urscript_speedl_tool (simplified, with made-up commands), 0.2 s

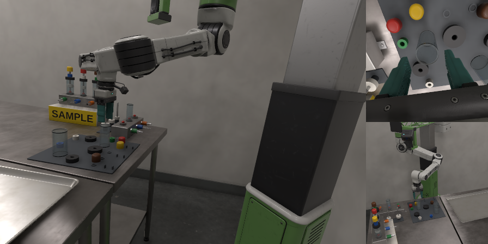R -310 234 845, 0 100 0, -13 0 -99, 57. Base. Camera 373, 3 24 97, 99 -12 0

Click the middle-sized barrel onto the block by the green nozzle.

speedl(in_tool([0.000, 0.001, 0.013, 0.00, 0.00, 0.00]), a=5)
rq_move(101)
set_base([0.000, 0.000, 0.00])
